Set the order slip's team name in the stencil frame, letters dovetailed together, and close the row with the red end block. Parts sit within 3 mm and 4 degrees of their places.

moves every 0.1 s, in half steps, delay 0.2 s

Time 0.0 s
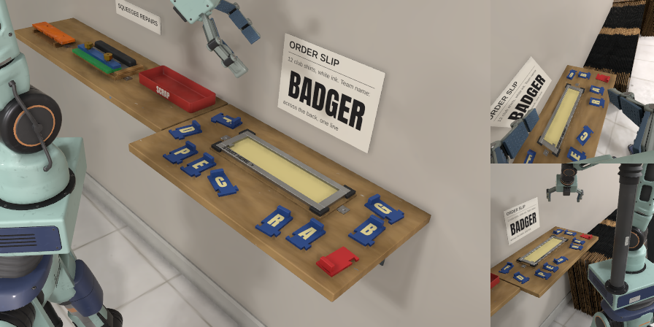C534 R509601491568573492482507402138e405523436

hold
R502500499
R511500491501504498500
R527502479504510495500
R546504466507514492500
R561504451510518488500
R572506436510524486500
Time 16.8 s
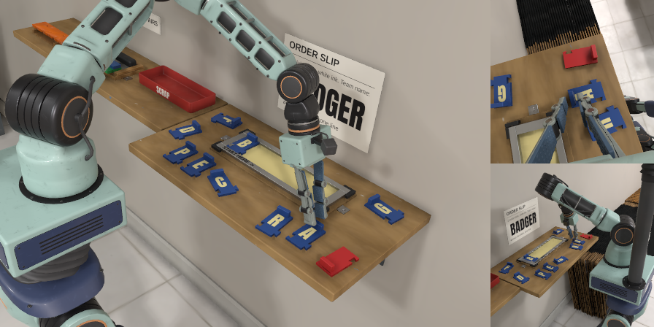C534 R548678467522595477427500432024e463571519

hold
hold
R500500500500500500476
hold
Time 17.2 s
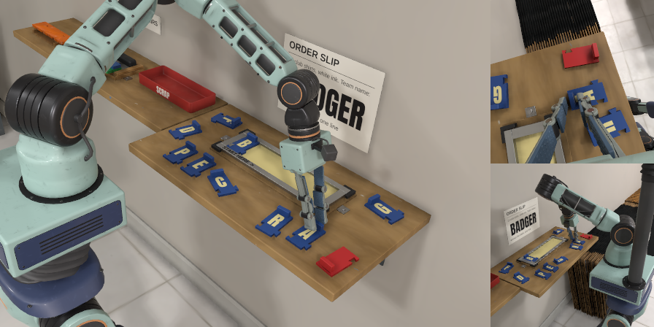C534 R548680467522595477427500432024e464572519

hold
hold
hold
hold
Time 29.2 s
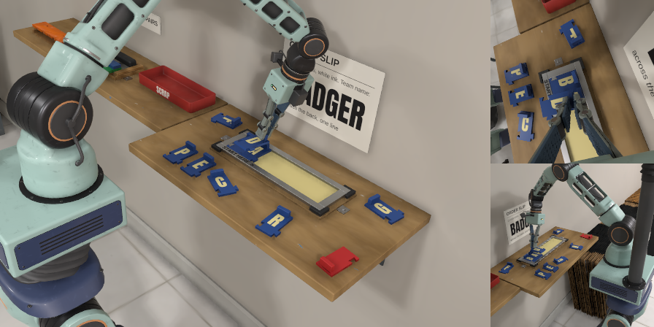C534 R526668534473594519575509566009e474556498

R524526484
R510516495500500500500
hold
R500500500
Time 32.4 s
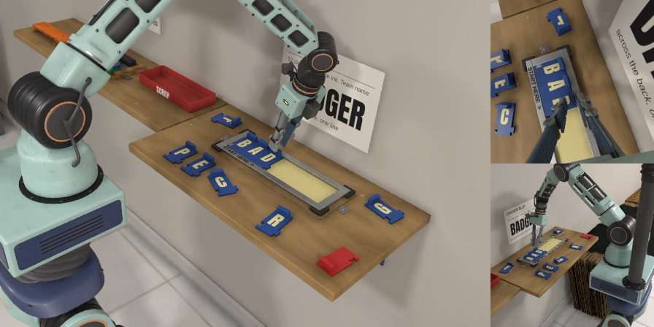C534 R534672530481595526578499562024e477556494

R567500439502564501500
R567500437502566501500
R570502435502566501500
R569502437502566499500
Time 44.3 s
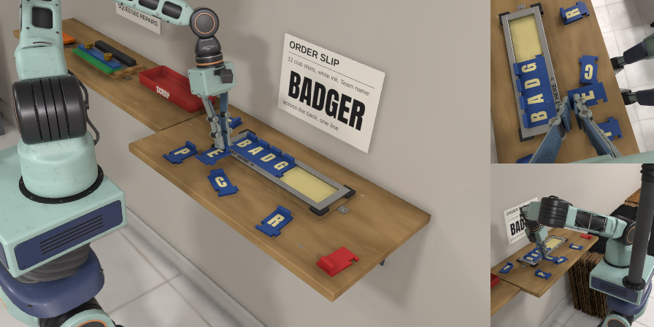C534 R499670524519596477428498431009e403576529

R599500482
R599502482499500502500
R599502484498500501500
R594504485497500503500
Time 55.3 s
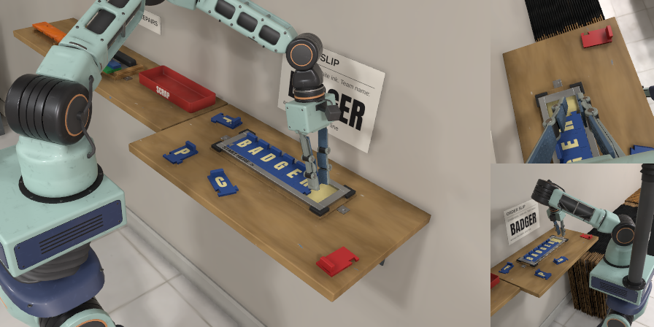C534 R551669484520596479426501433024e457574524

R493502391496504499500
R493502391496506499500
R494508402
R498514416
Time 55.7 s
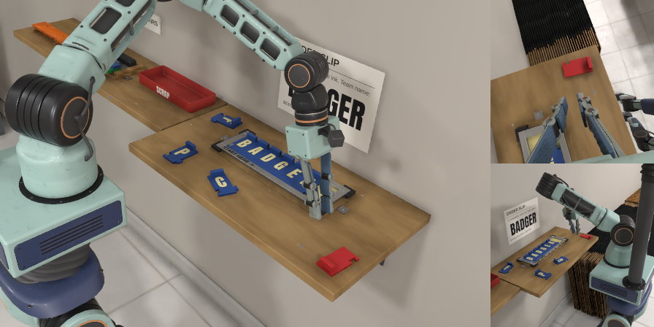C534 R549669460520595477424501435024e464570517

R501520440498502499500
R503522461
R501516484
hold
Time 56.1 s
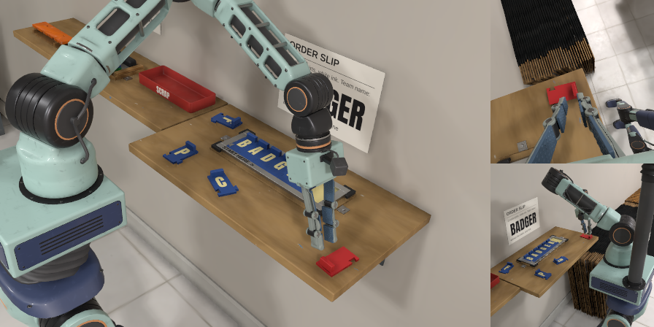C534 R549672441520595476422500437024e473568510

hold
hold
R504512495500502500500
R507522490
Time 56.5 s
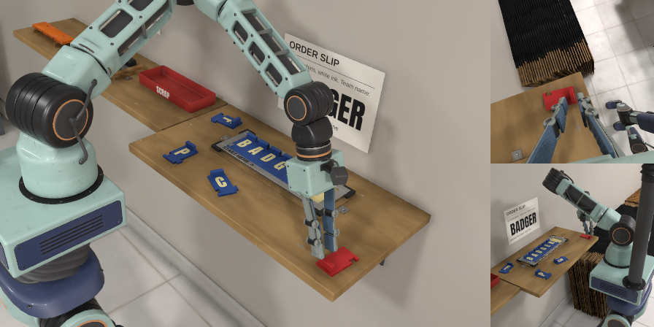C534 R549674439520595475422500437024e475569509

R507524492
R506520493
R503514497
R502510499
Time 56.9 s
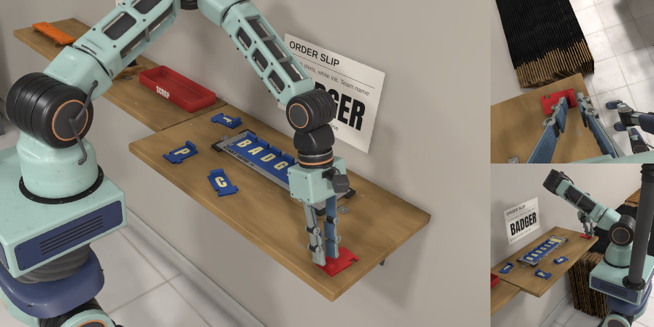C534 R550678438520595475421500438024e478571508

hold
hold
R500498500500500500476
hold
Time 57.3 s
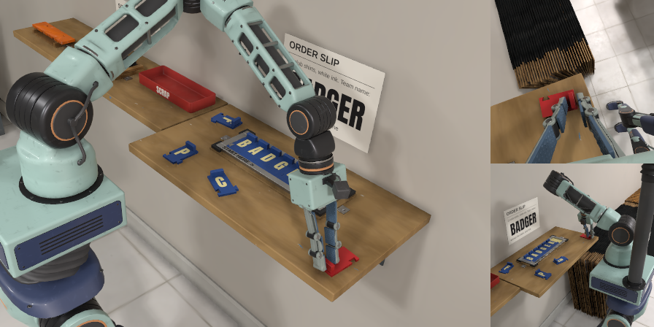C534 R550680437520595475421500438024e479572508

R500500500
hold
hold
hold
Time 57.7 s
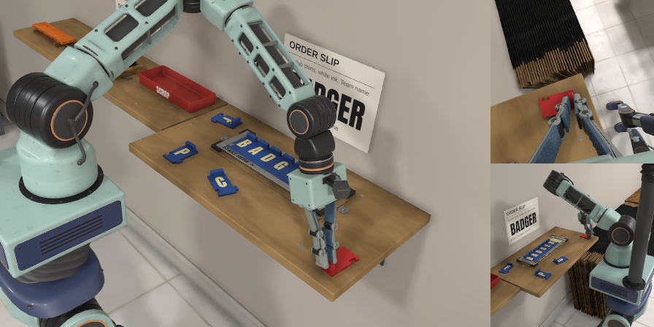C534 R550680437520595475421500438009e479572508

hold
hold
R500476500500496500500
R501452502500488500500
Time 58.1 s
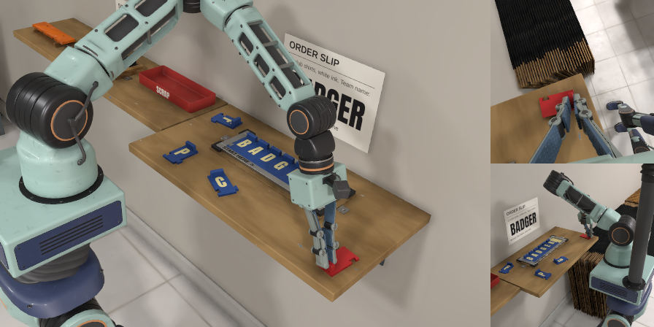C534 R550680437520595475421500438009e479572508

R506448516502466501500
R509460532502446499500
R513478541502434499500
R513492548502430499500
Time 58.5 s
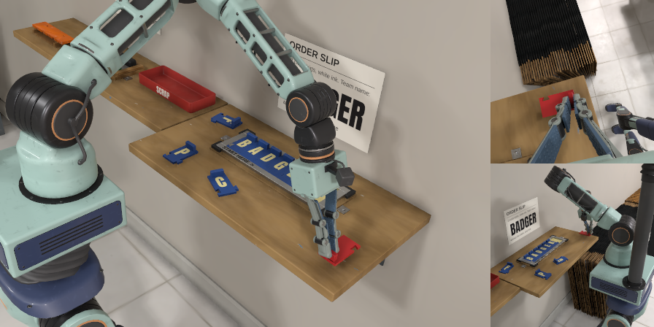C534 R551672439523595478430500429009e476565506

R514498550502428499500
R512500550504428499500
R513500548504430501500
R513500548504428501500e515484458
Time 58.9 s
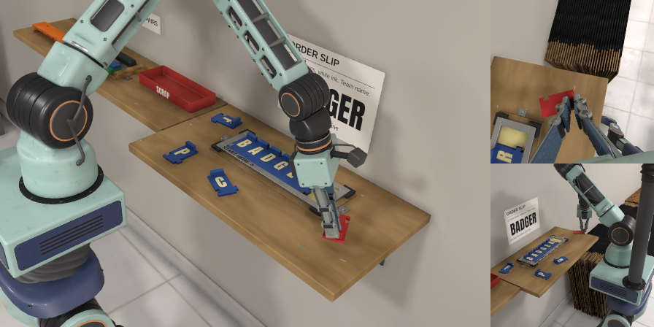C534 R554669449532595493474502404009e473552495

R510500549504428501500
R512500550504428499500
R513500548504430501500
R511500547504430501500
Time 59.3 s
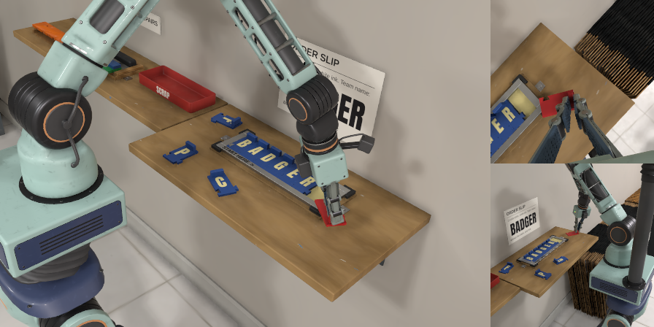C534 R557669459530595512526504404009e476548485

R511500547502428501500
R511500547502428501500
R511500547501430502500
R511500547503430503500
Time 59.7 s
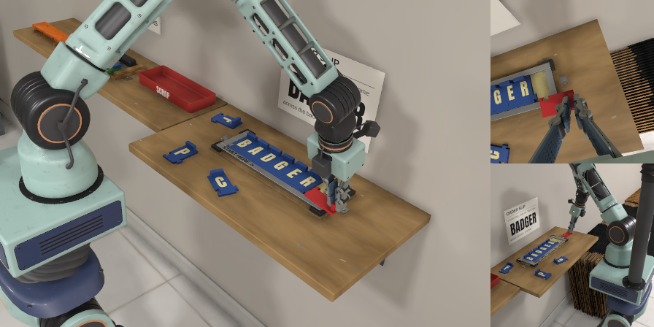C534 R559669470519595527572505431009e481551480

R511500545503430503500
R511502545501430502500
R511502545501430502500
R511500545501432502500
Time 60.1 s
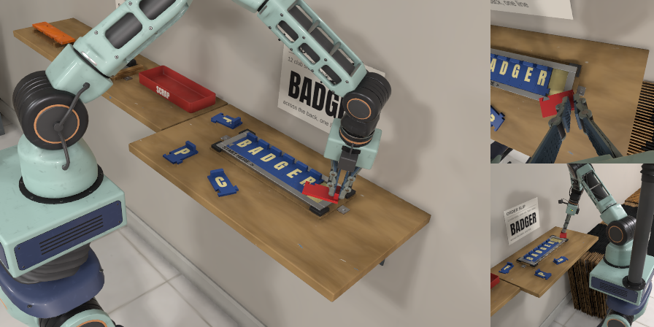C534 R562669480500594533597508478009e489558478

R511500545502432501500
R510504543502432501500
R509510538499438502500
R510516530499448502500
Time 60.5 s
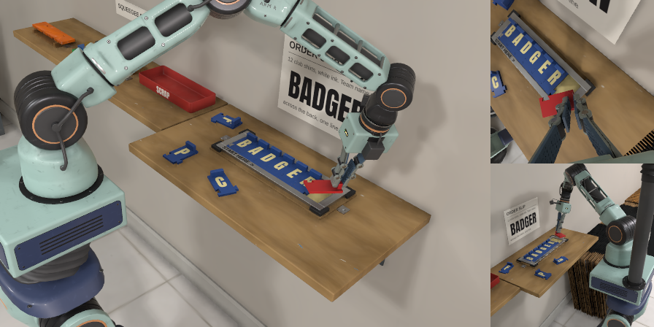C534 R564669490482594528595509530009e496568478

R506522521500462500500
R503526511502476501500
R500518506502488501500
hold
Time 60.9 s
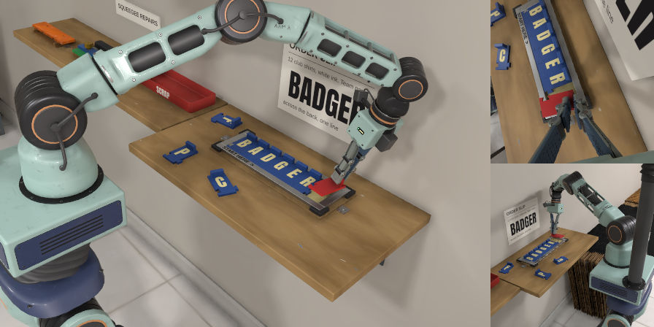C534 R566672496472594518576511564009e502580480

hold
hold
R489504507
R479506515498502499500
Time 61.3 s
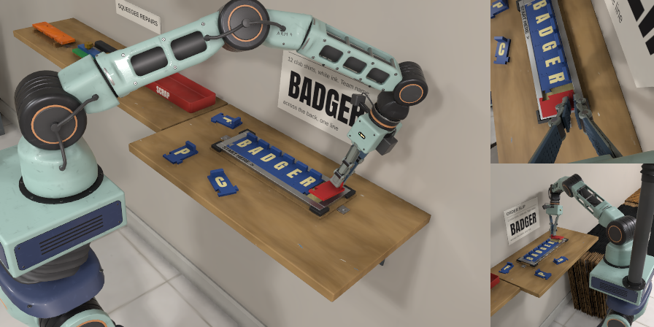C534 R566675497471594517572510569009e503583480

R483508514
R494510507
R501510504
R504504507
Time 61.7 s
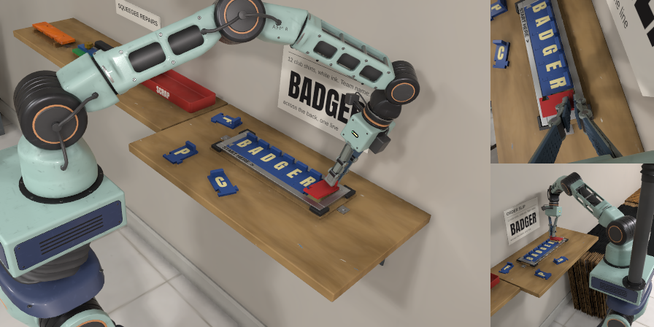C534 R563676499471594517573510568009e501580483

R500500506
R498500508502500499500
R496500505506500495500
R497500503509500492500
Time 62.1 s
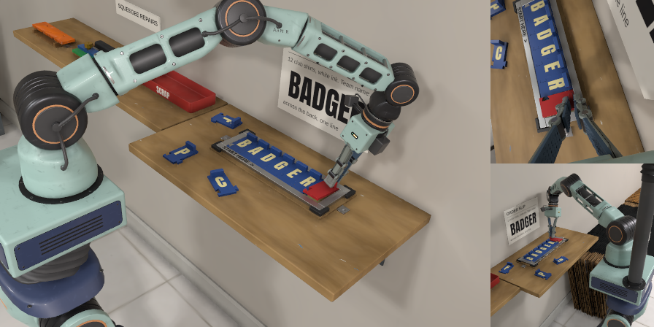C534 R563677500471594516573511568009e501581483

R497500503509500490500
R497502503509502492500
R497504503508500494500
R498508501
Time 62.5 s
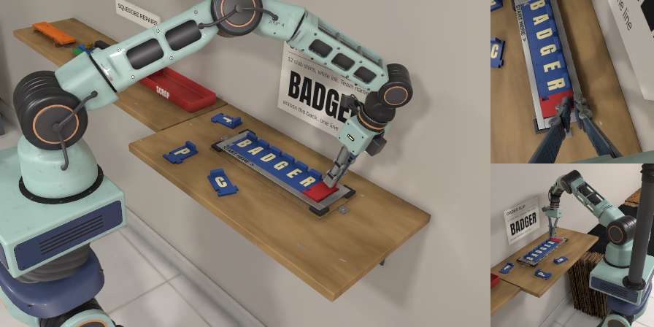C534 R563677500476595520573504569009e499576483

R499508502502500499500
hold
hold
R500506500
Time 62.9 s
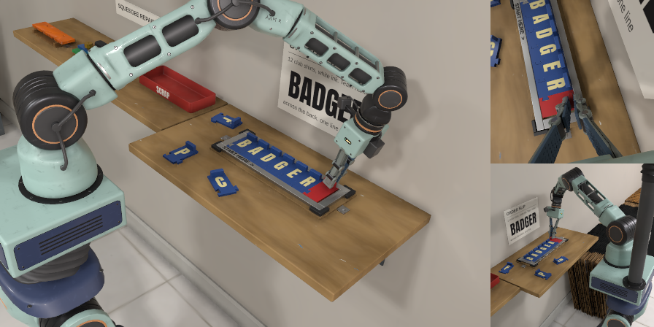C534 R563677500479595524573499569009e498574482

R501504498
R504504495499500502500
hold
R504504495
hold
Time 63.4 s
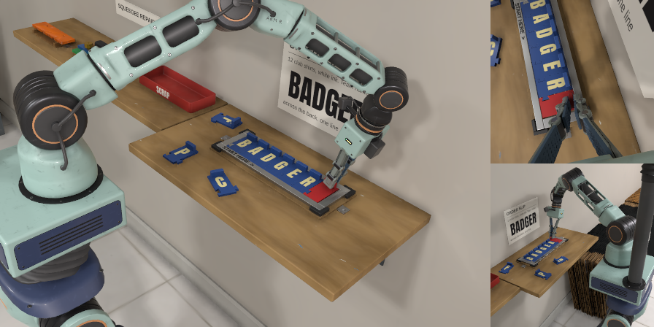C534 R563677499478595524572499569009e498574482

hold
hold
R501504498498500499517
hold
hold
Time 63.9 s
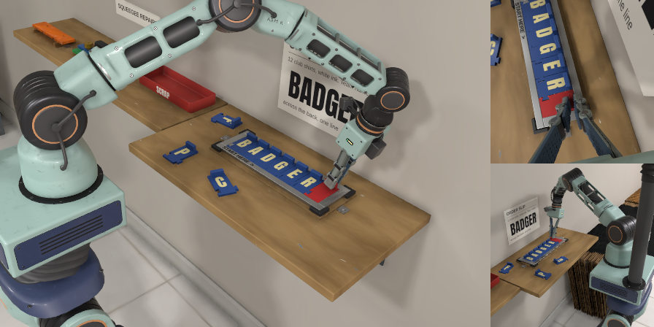C534 R563677499478595524572499569009e499574482

hold
hold
hold
R499488502
R499464502
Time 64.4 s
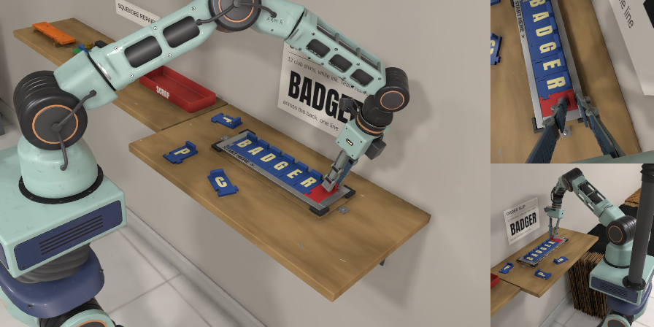C534 R563678499479595523572500569025e499574482

R494436498
R481416492
R459412483500500500540
R436418477502500501540
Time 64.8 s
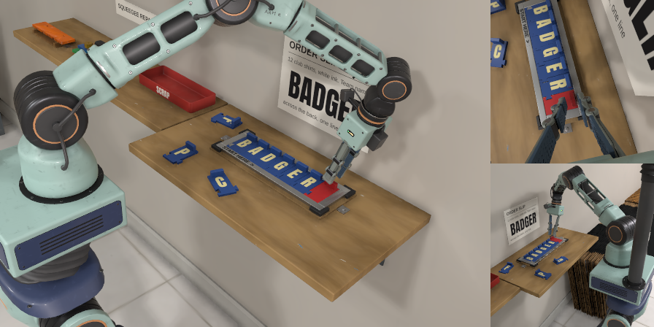C534 R563670499479595523572500569026e496570481

R423432472501500502540
R419446471499500502536
R428458474
R442466478
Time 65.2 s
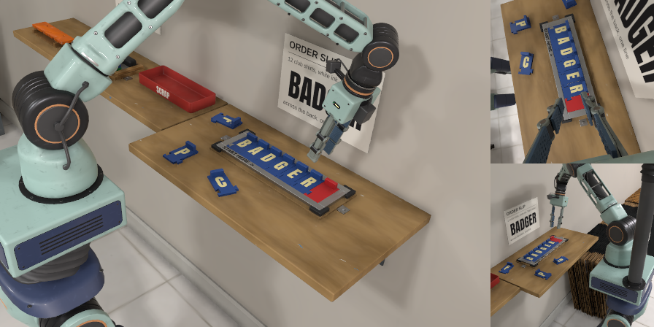C534 R550653494479595524573499569046e484553479

R462480487
R483492493
hold
hold
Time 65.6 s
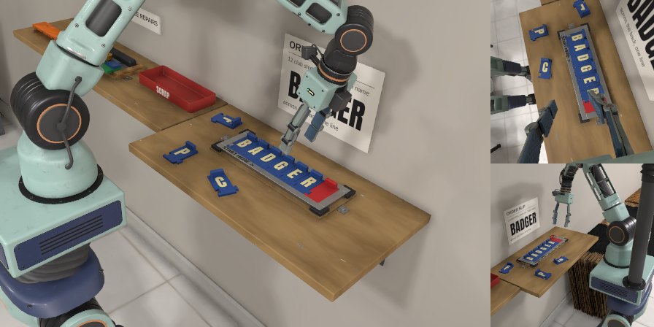C534 R538645490479595524573498569069e473542476

hold
hold
hold
hold
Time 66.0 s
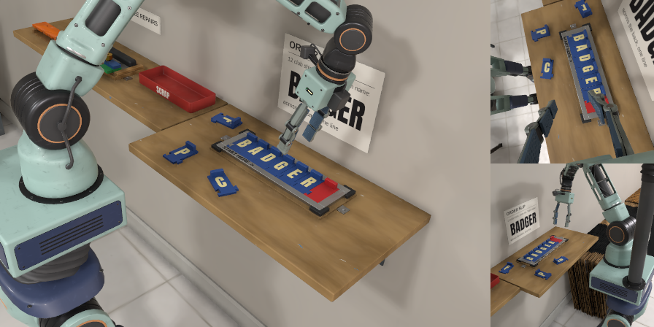C534 R537645490479595524573499569069e473542476

hold
hold
hold
hold
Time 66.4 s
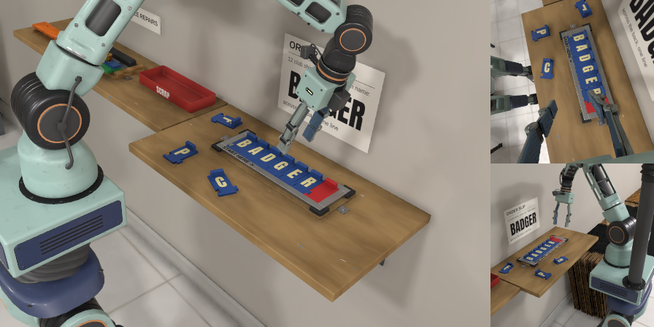C534 R537645490478595524573499569069e473542476

hold
hold
hold
hold
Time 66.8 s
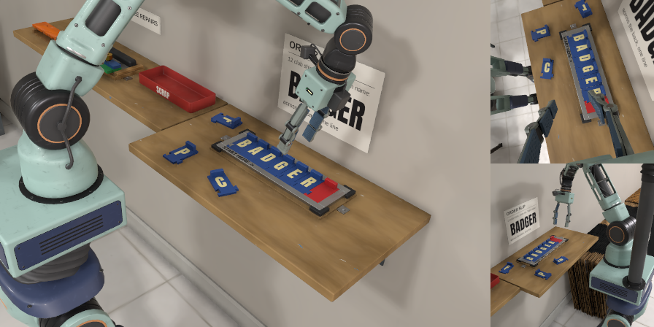C534 R537645490478595524573499569069e473542476

done
